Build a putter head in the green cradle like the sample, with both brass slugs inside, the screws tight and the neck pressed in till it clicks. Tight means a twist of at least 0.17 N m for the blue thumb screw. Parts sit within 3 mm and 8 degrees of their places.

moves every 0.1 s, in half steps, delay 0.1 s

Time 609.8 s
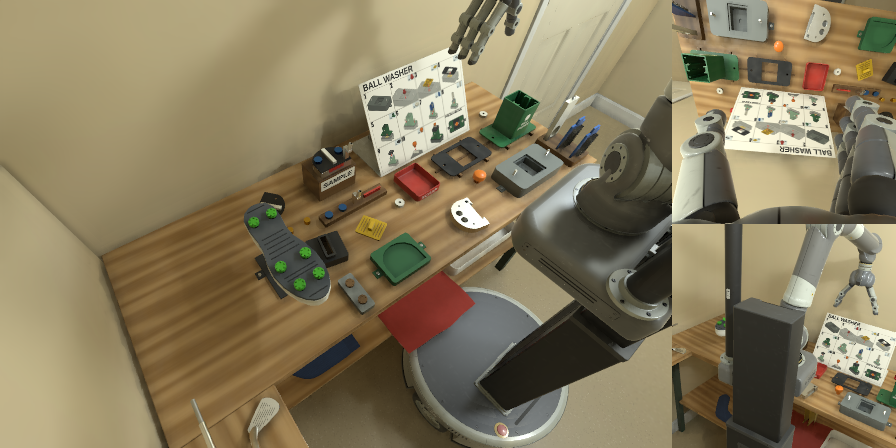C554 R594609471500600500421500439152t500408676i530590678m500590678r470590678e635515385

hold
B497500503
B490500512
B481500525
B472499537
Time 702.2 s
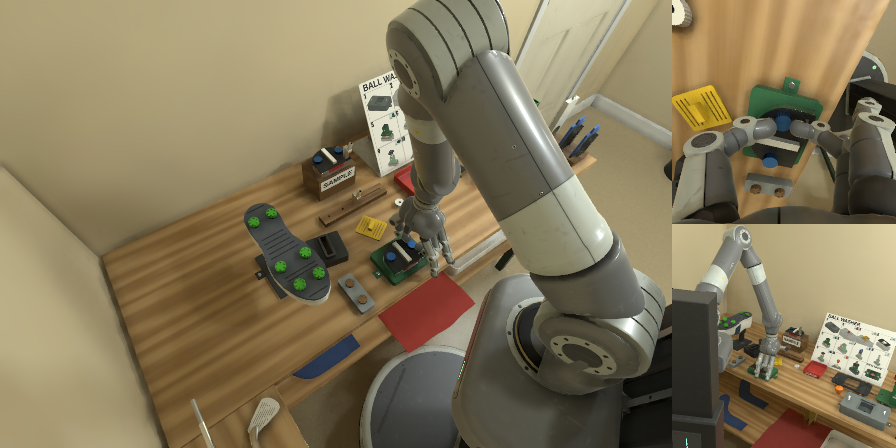C554 R553705383500600500570500428016t500478659i530603673m500518661r470594676e528548345

R497502501500510500500
R497502501500508500500
R497502501500508500500
R497502501500510500500
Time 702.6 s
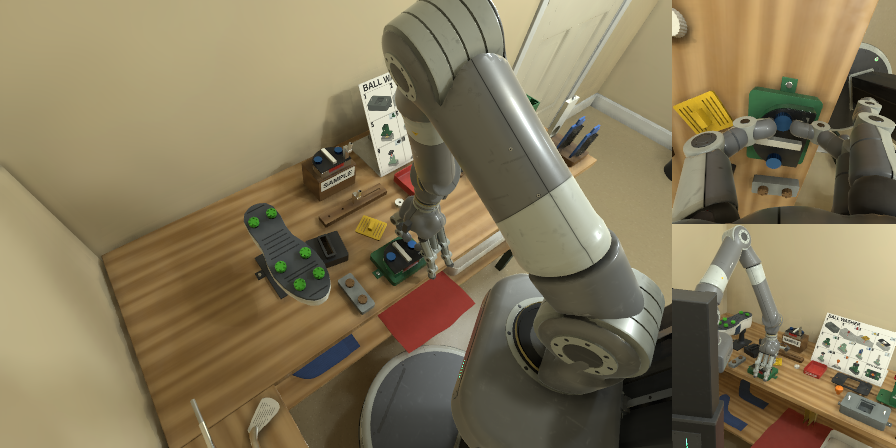C554 R553705383500600500566500424016t500478659i530603673m500518661r470594676e527548344

R497502501500516500500
R497502501500522500500
R497502501500518500500
R497502501499512502500
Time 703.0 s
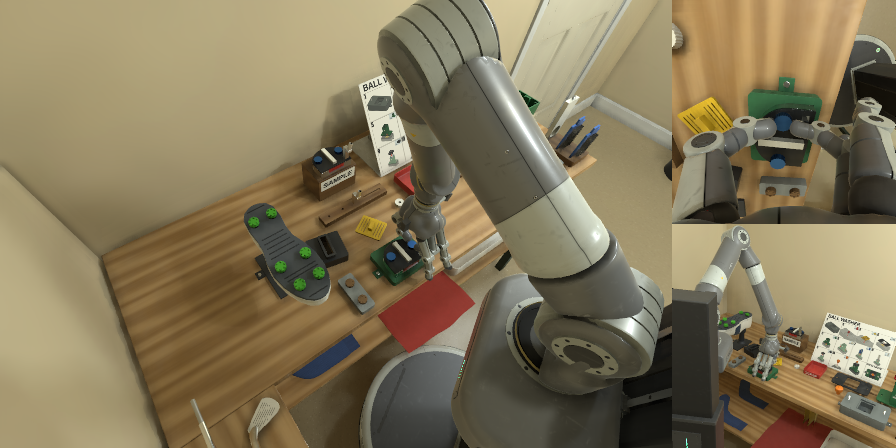C554 R553705383500600500557500418016t500478659i530603673m500518661r470594676e526549343

R497502501499510502500
R500500500500500500500
hold
hold
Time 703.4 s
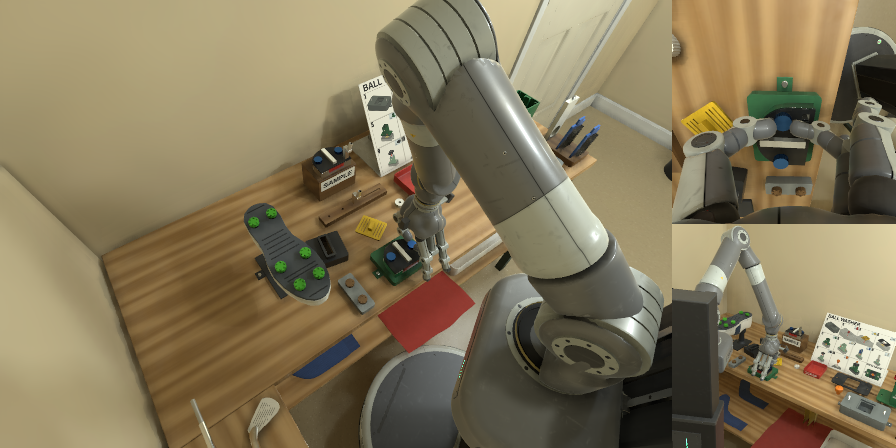C554 R553705383500600500555500417016t500478659i530603673m500518661r470594676e526549344

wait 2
Rt500518489i500506496
Rt500509495i500502499m500484492
Rt500499500i500501500m500499500
Rt500498500m500502500
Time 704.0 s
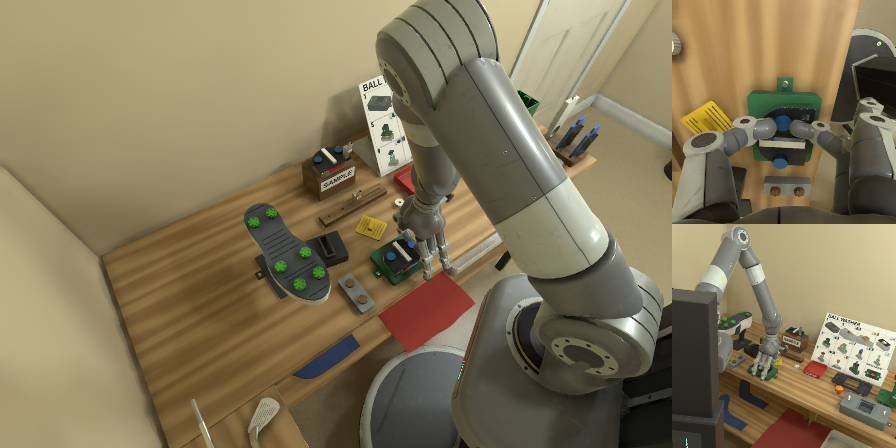C554 R553705383500600500555500416016t500478659i530604673m500517661r470594676e526549344

Rt500497500i500499500m500503500
Rt500495500i500499501m500505500
Rt500494500i500509494m500508500r500513494
Rt500496499i500515490m500506499r500517491
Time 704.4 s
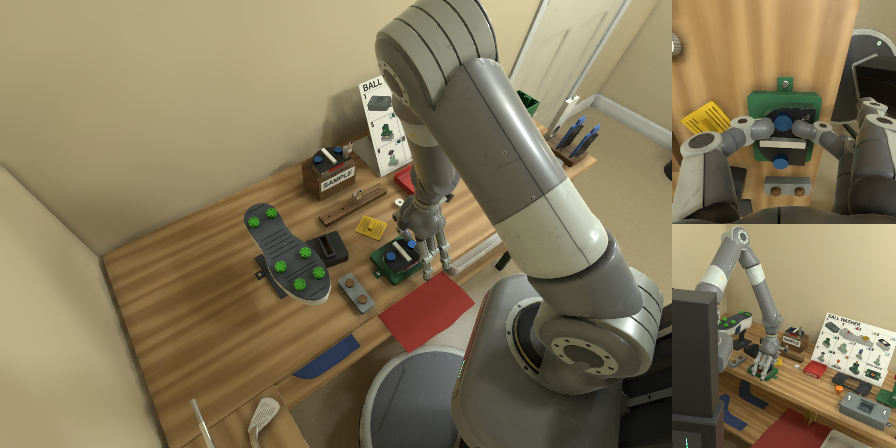C554 R553705383500600500555500416025t500474659i530604672m500522661r470597675e526549344

Ri500516489r500517490
Ri500513490r500516489
Ri500508493r500514490
R498492499500498500500i500505495r500510492
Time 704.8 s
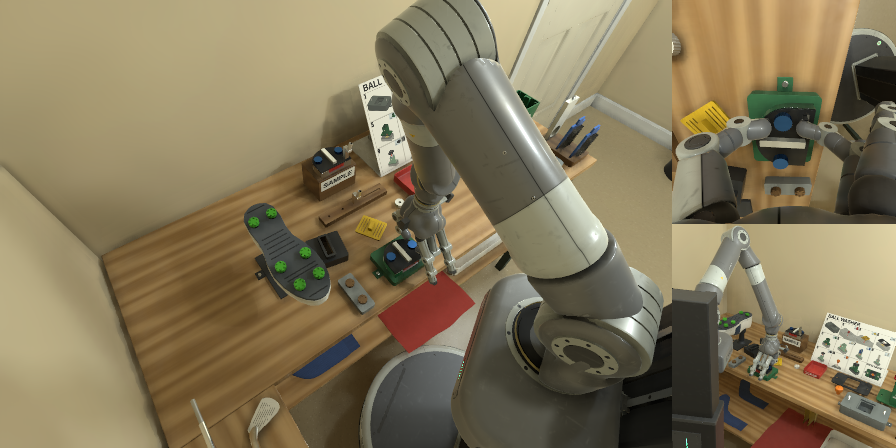C554 R553705383500600500555500416031t500472657i530621660m500526660r470619662e526549344

R494480494500494500500i500503497r500505495
R483480482497480498500t500501500
R466490467494458494500
R458496462493446493500r500503497
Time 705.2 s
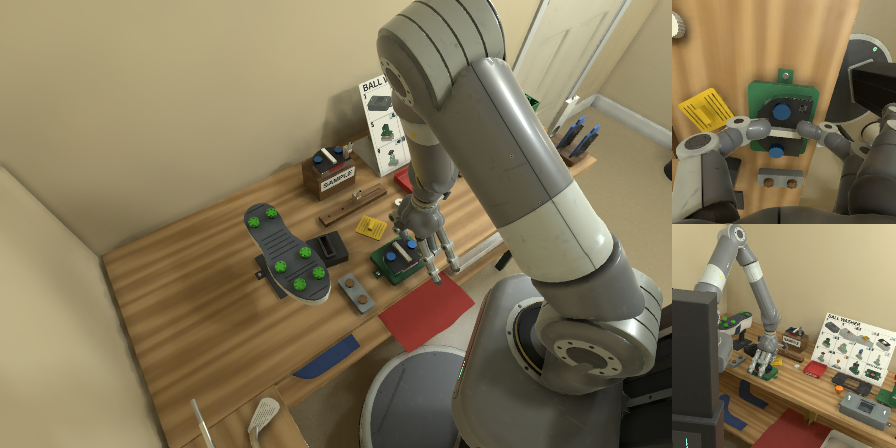C554 R549702379502600498569497427031t500472657i530624657m500526660r470619662e525546338

R459498460493446493500r500503497
R467502466496456495500r500503497
R475504475498472496500r500503497
R485504486499486497500r500503497
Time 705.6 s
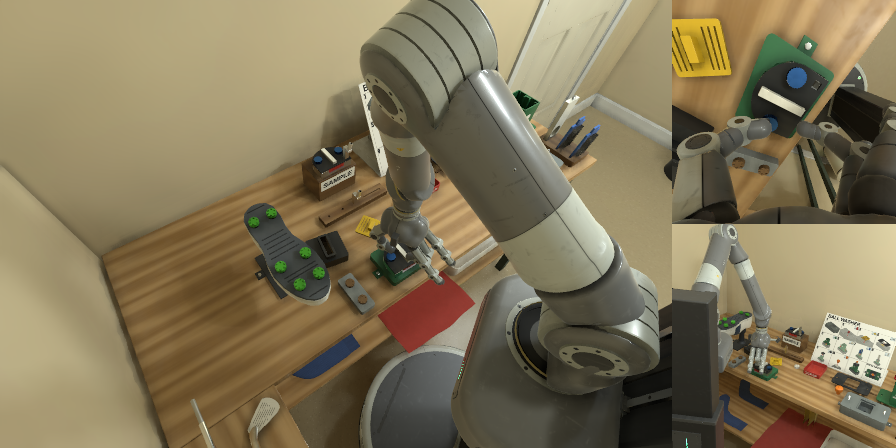C554 R541702372507600496588492454031t500472657i530624657m500526660r470617664e521546331

Rr500504496
R501500498
Rr500506495
hold
